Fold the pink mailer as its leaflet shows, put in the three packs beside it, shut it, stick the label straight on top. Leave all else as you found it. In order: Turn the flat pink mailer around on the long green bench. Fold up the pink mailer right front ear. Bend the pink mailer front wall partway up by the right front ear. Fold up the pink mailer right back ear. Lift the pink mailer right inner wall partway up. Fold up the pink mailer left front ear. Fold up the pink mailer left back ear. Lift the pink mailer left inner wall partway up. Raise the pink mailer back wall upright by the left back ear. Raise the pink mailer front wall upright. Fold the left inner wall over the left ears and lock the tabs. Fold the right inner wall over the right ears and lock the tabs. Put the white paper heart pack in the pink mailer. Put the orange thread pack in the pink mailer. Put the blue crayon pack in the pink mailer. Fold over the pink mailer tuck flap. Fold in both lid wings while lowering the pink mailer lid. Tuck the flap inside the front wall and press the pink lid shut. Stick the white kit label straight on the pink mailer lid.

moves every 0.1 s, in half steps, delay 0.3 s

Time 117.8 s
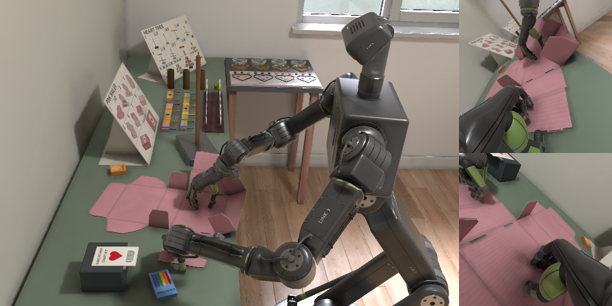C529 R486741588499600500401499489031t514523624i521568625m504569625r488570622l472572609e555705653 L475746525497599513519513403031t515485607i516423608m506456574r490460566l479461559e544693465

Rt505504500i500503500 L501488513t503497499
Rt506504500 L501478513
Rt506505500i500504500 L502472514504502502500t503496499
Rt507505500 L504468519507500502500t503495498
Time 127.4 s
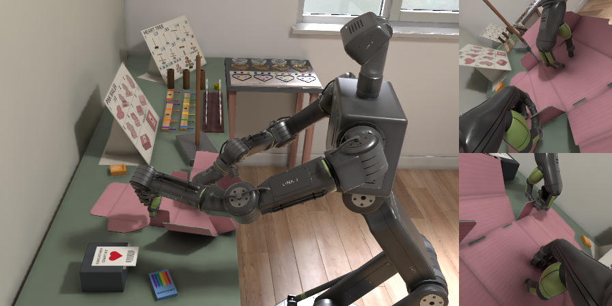C529 R487741589500600499401500490028t516525625i521568626m504569625r488570622l472572609e556705654 L450734561491600500494500400000t518461606i519447608m506457572r490460564l479461557e516680506

Rt491493500 L500502500m500500497r500500497l500500498
Rt493494500
Ri499502500 L501502501m500500497r500499497l500499498
Rt496496501 L507498499500500503500e502502482
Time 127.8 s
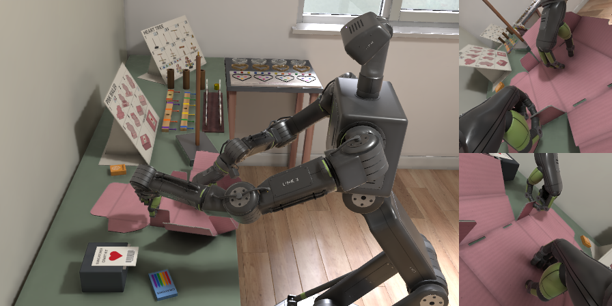C529 R487741590500600499401499490031t513523624i521569626m504569625r488570622l472572609e556705654 L450733562491600501494500400000t517461606i519447608m507456568r490460561l479460555e516680507

Rt498497501 L516494496500500506500m500500497r500499498l500499498
Rt500498501i500502500 L527486494500502511500
R507522507503500500500t501500500 L538480494501504516500
Rt501501500 L546482493501506518500m500499498r500499499l500499499
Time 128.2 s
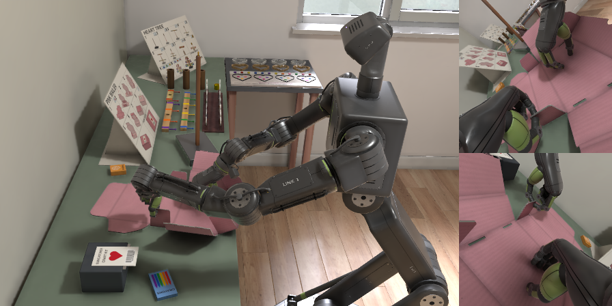C529 R487741590500600499401500490034t510520625i520569625m504569625r488570622l472572609e556705654 L451733561489599501494500400000t517461606i519447608m507456565r490459558l478459553e517681503

Rt502504500 L548486493501506518500
Rt503506500 L548496496502504520500
Rt504509500 L550506497504504519500r500499499
Rt505511499 L548516499502506517500
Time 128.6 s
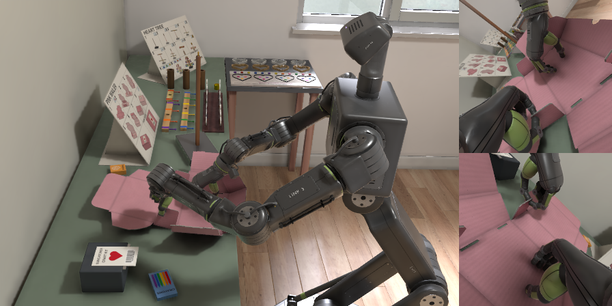C529 R487741590501600500401501490039t510516625i521569625m504569625r488570622l472572609e556705654 L459730559476597502491499400000t518461606i519447609m507456563r490459557l478458551e523686489

Rt506513499i501502501 L548528499501504516500
Rt507514499 L545538499502504514500
Rt507515499m500500501 L542544499501504513500
Rt508517498 L533540500500502508500
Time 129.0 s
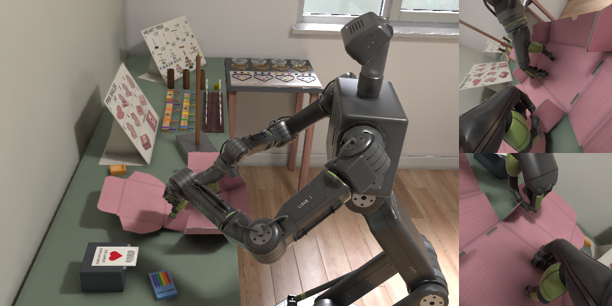C529 R487741590501600500401501490038t510516625i521568625m504569625r488570622l472572609e556705654 L467731558461592504489500401000t518461605i519447609m507455562r490458556l478458551e531690479

R498520504t507517498i500504501 L521530502501502504500
R500508506t507516497m500501500 Lt501482491i506524479r499499500
R501492507t505512498i499504501 Lt501487496i506525477
R504462507t499499500 Lt501494503i507525477
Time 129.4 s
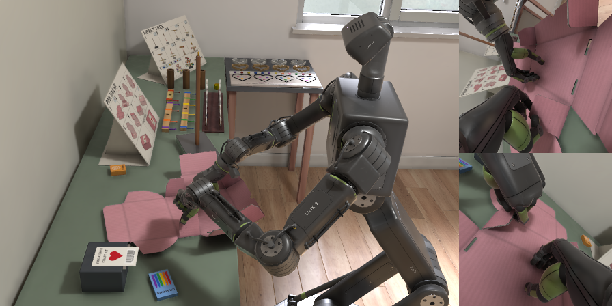C529 R487741590501600500401501489030t515524625i522568625m504568625r488570622l472572609e556705654 L473736558455589506488501401000t519456599i518445611m507455562r490458556l478458551e536694475

R508430509t496492501 Lt501494504i505520481
R515410510t496490502i500499500e478472515 L503496500t500499507i503514487
R521410516500504503500i500498499e481470518 L503498500499500501500t500503510i503510491m500500502r500500501l501500501
R531430518497514506500 Lt499508512i501506494m500500503r500501502l501501502
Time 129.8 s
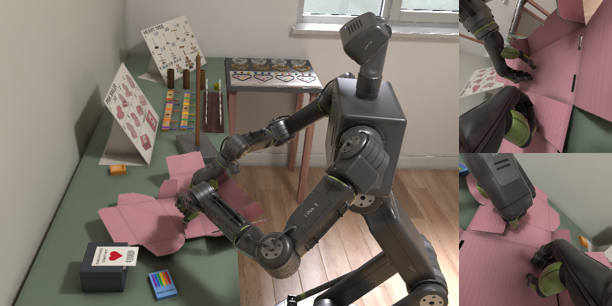C529 R488731591500600500401500490027t517529623i521572626m504570625r488570622l472572609e554703656 L473738558455589506488501401000t519444592i520452608m507455562r490457556l478458551e537694474

R536456518495526510500i500498499 Lt499507511i502507493m500500504r500501503
R536478513495532513500 Lt499504509i502511489l500501502
R535492508495532513500 Lt499503508i502513487
R534498507495532513500
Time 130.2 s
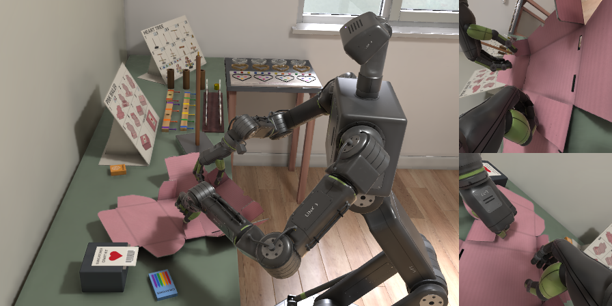C529 R494718595494600498400494504030t515524625i521570625m504570625r488570622l472572609e553700658 L473738558455589506488501401000t520444593i519450610m507456566r490458559l479459553e537694474

R534502507495532513500 Lt499505509i502511489
R534502507495532513500
R534502507494532514500
R532500505494532514500
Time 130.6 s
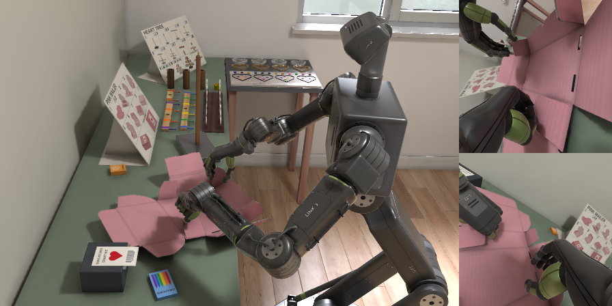C529 R500718596485599497404486525030t515524625i521569625m504570625r488570622l472572609e558705656 L473738558455589506488501401000t520443593i520450610m507455567r490458559l478459554e537694474

R531500504495530513500
R525500501495524510500e534540460
R518500505497518506500e557556444
R511502506500512503500e547540459
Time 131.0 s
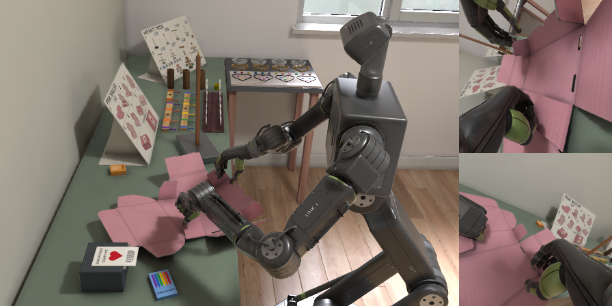C529 R506718597474597498414478547030t515524625i521569625m504570625r488570622l472572609e562710652 L473738558455589506488501401000t520443593i520450610m507455567r490458559l478459554e537694474

R506500503e519514485
Re503502497
hold
hold
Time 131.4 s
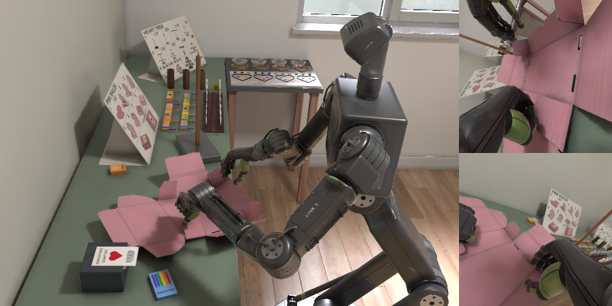C529 R509718597471596499420476555030t515524625i521569625m504570625r488570622l472572609e570718644 L473738558455589506488501401000t520443593i520450610m507455567r490458559l478459554e537694474

hold
R503498503
L503496500
hold
hold
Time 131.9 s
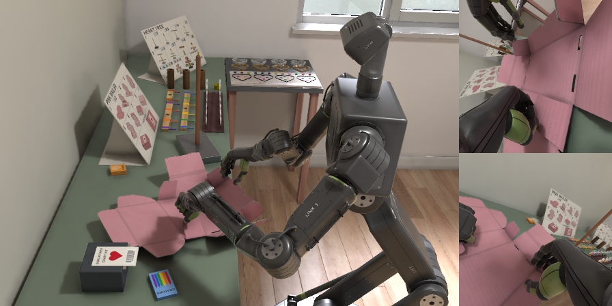C529 R509718598471596499420476555030t515524625i521569625m504570625r488570622l472572609e570718644 L473738558455589506488501401000t520443593i520450610m507455567r490458559l478459554e537694474

L501498501
hold
R501500499500494500500t500488500i500512500m500511500r500512500l500511500
R499504496501486499500t500479499i500521500m500519500r500518501l500518500
R495506491503478497500m500519500l501516499
R492510488506470495500i500511500r500511500
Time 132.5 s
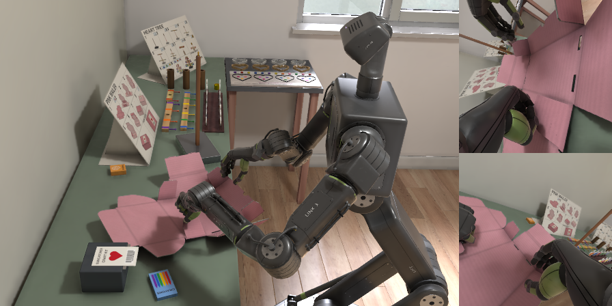C529 R509719598471596499419476554031t515524625i521569625m504570625r488570622l472572609e570718644 L473738558455589506488501401000t520443593i520450610m507455567r490458559l478459554e537694474

R491512487506466495500t500496500l500503499 L503494500499496499500
R488512487504464493500r500503499 L506490497500488497500
R489512485504464493500 L509482495502480493500
R489512485506464495500l500502499e489482532 L512478492503472489500
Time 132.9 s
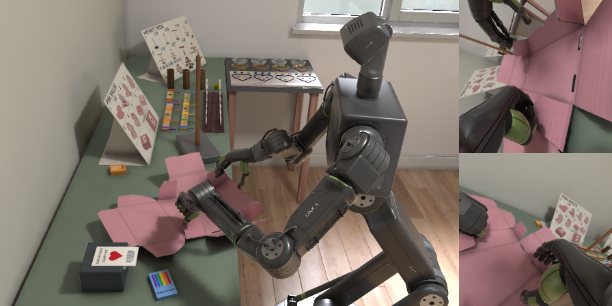C529 R507721595474597497410477538071t515504624i521590625m504590625r488589622l474587610e570716649 L473738558455589506488501401000t520443593i520450610m507455567r490458559l478459554e537694474

R491512484504464496500 L512474489502468487500
R491512484504464496500 L513476485503468486500
R491512484504464493500 L515478484503466486500t499504508i503512488
R488510484504462493500 L516480482503466486500t499503508i503513488
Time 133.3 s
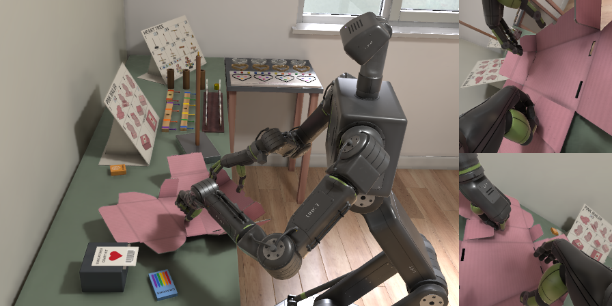C529 R504724592480598495402481511072t515504624i521590625m504590625r488591622l473591609e568713655 L475734556461592501504503400000t521443593i520450610m507455567r490458559l478459554e538694473

R488512484506464495500 L515482481503466486500
R489512485506464495500 L515486481503468486500
R491512484506464495500 L516490479502468485500t499506509i503510490e506496489
R491512484503464494500 L516492476502466485500t498507510i502509492l501500500
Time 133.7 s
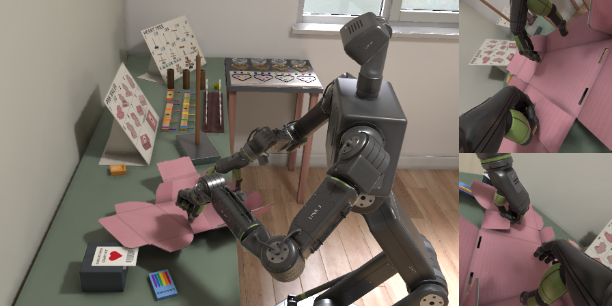C529 R502727589487599494402486483072t515503624i521590625m504590625r488591622l473589609e565709659 L479730552472596495529504404000t520444593i519450610m507455567r490458559l478459554e540694471

R489512483503464494500 L513492479502470487500
R488512484506464495500 L512494483502478490500t499505509i503511490m500501501
R489514483506464495500 L507496490503486494500t498507509i502509491r500501501l501500501
R489516483506464495500 L504498496t497514511i500500494m500501504r500501503
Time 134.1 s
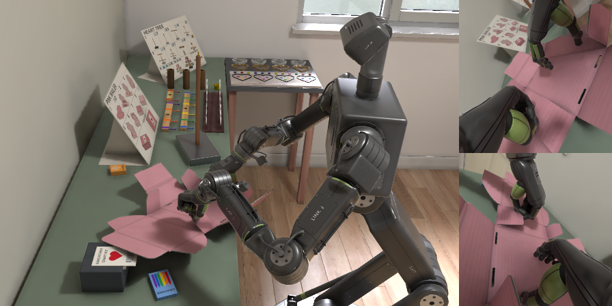C529 R499730585493600496410492457072t515504624i521590625m504590625r488591622l473589609e561704661 L482728547484598492551501414000t521444594i519450610m507455567r490458559l478459554e542694468

R491520484504468496500 Lt497520510i499491497m500500502r500502504l500500503
R493524487502478496500 Lt497525513i499488498m500500502r500502504l499500503
R496526490500488497500 Lt497527513i499489497m499500502r500501503l500500502
R497524494500494500500 Lt498517507i499494499r500500502l500500502
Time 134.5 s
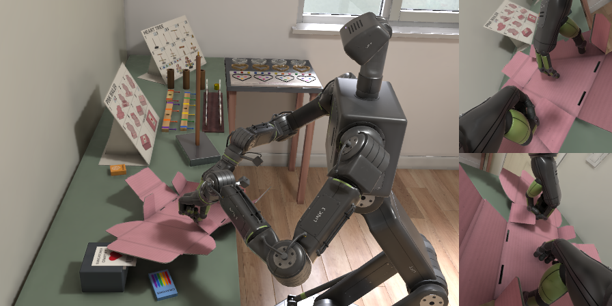C529 R497734581498600499424498435072t515504624i521590625m504590625r488591622l473589609e555701660 L483728545488599492558501419000t521444593i519448610m507457569r490459561l479459555e543694467

R500520497 Lt499510503i500498500m500500502
R501514499 Lt500501500m500500502r500499501
R503512500 Lt500497499m500500502l500501501
Lt500495498i500501500m500500502r500500501
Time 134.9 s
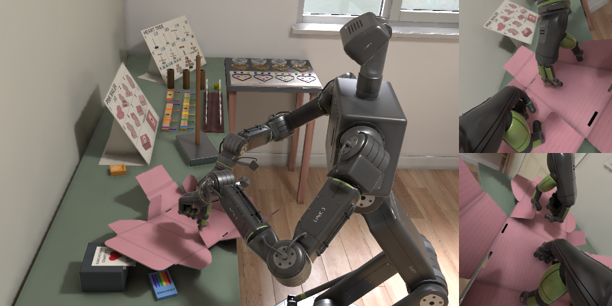C529 R495739579500600500430500428072t515504624i521590625m504590625r488591622l473589609e555701659 L483728545488599492558500419011t517472607i518436607m506457571r490460565l478460558e543694468

Lt500497499
Rt500501500 Ll501501501
Rm500502501
L504494499500496500500t500505500i499495500
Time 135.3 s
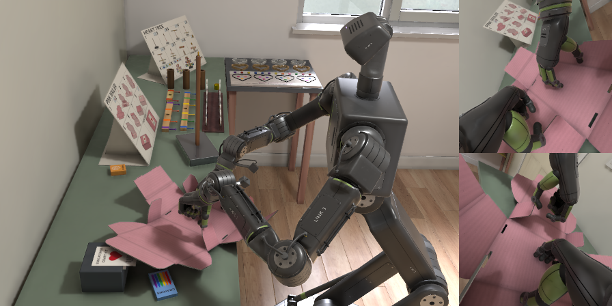C529 R495740579499600499430499428072t515502624i521590625m504589625r488591622l473589609e555702658 L483728545488599492558500419008t517470606i518436608m506457574r490460566l478460559e543694468

L510488493499488501500
Rt500502501 L517482486499480501500
Rm500503501 L526478481499474501500
L532478478499470501500
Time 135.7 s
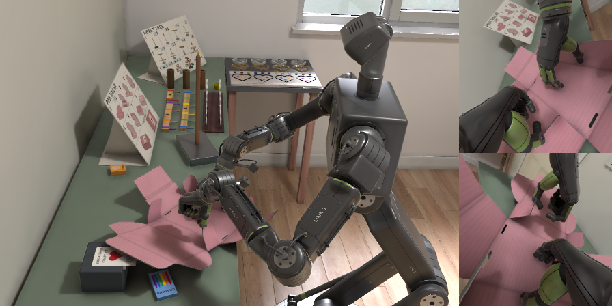C529 R495740579499600499430499428073t515502624i521590625m504589625r488591622l473589609e555702658 L484727545488599492560500420011t517472606i517434608m506457574r490460566l479461560e543694467

Rm500504500 L533482477497468500500
Rt500502500 L535488476497468500500
L536490477499468501500
Rt500503500 L532492478497472503500
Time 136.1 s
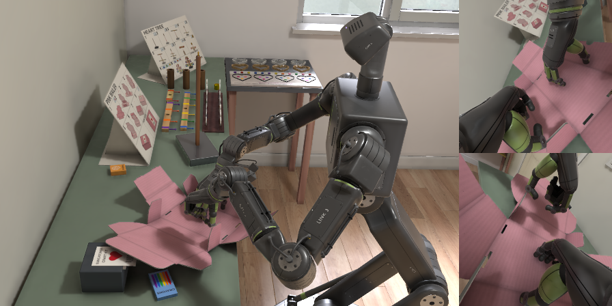C529 R495740579499600500430499428072t515503625i521590625m504589625r488591622l473589609e555702658 L489723541490599489575500434015t517474606i517432608m506457574r490460566l479461560e546695465

Rm500504501 L525492485499478501500
L516494491497486500500
Rm501504501
hold
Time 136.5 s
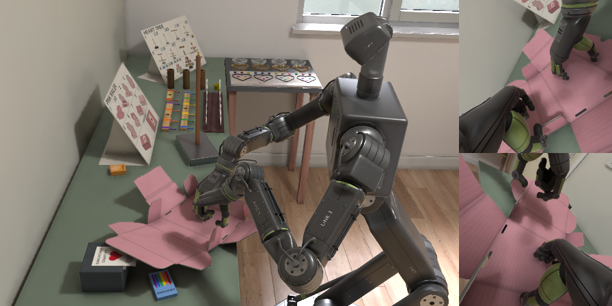C529 R495740579500600500430499428073t515503625i521590625m504590625r488591622l473589609e555702658 L496722536491599485587501452015t517474606i517432608m506457574r490460566l479461560e549696463

L500500500500500500500
hold
hold
L501498501
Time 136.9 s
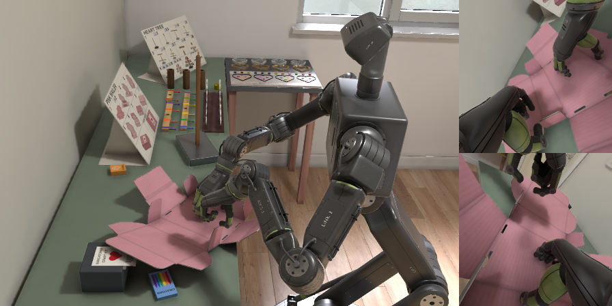C529 R495740579499600500430499428072t515503625i521590625m504590625r488591622l473589609e555702658 L497721535492598484590500455015t517474606i517432608m506457574r490460566l479461560e549696464

R503506500 Lt500498500
R503498500 Lt500495499i501505498m500500499r500500499l500500499
R501488499501498499500m500504501 Lt500497500i500503500m500500501r500499500
R499480493500490500500 Lt500493498i501507498m500500499r500499498
R496478484500482500500t500499500m499501500 Lt500501501i500499501m500500501r500500501
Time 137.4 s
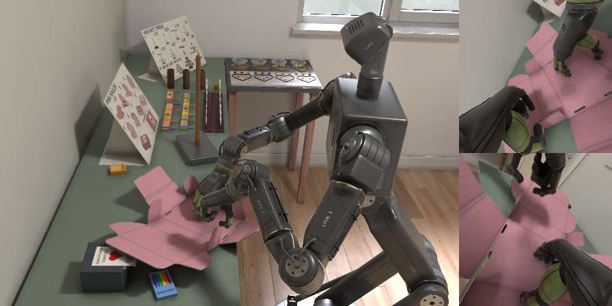C529 R495740579500600500430500428072t515504625i521590625m504591626r488591622l473589609e555702658 L497721535492598484590500456013t517473606i517432607m506457574r490460566l479461560e549696464

R495486480500474500500t500498500m499499499 Lt500495498i501506498m500500499r500500499l500500499
R495492480500470500500m500497499 Lt500503501i500498501m500500501r500500501l500500501
R495498480500468500500
R495498480499468501500m500498500 L503500500t500503501i499499501
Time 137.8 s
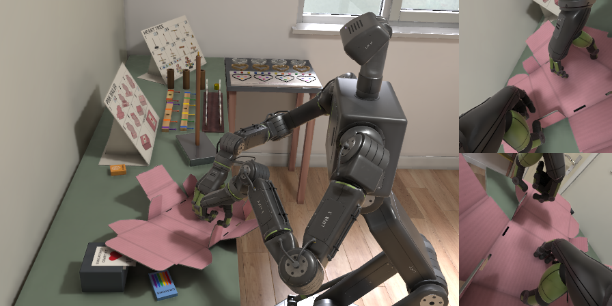C529 R494737576500600500440500420073t515505625i521590625m504593626r488591622l473589609e551699657 L497721535492598484590500455007t517469606i518436607m506457574r490460566l479461559e549696464

R495500480499468501500 L503516500t500498500i500503500m500500499r500500499l501500499
R495500480500470500500 L501530501t500499500i499500500m500499500r500501500l501500500
R498512486500476500500 L500538500t501494498i501505498m500500499r500500499l500500499
R500522492500484500500 L500536500t500496501i500504501m500500501r500500501l500500501
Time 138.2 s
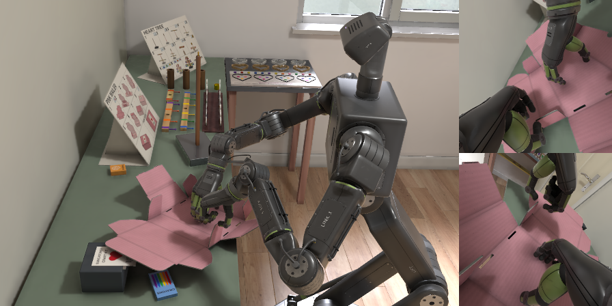C529 R492737571500600500463500407072t515504625i521590625m504590625r488591622l473589609e546696653 L498724535492598484590500455007t517470606i518438607m506457574r490460566l479461559e550697463

R502522496 L500522500
R503514500 L501506501i500503501
R503508503m501501500 L501500501500500500500t500498500i501505500
L501500501i501505500
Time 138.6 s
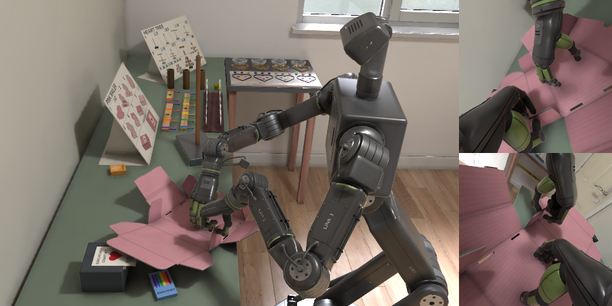C529 R492740569500600500472500404072t515504625i521590625m504590625r488591622l473589609e544696650 L497730534492598484589500455002t518466606i518441608m506457574r490460566l479461560e553699463

L501500501t500497500i501505500
Rm501501501 L501500501t500497500i500504500
Lt500497500
Lt500498498i500504498r500500499l500500499
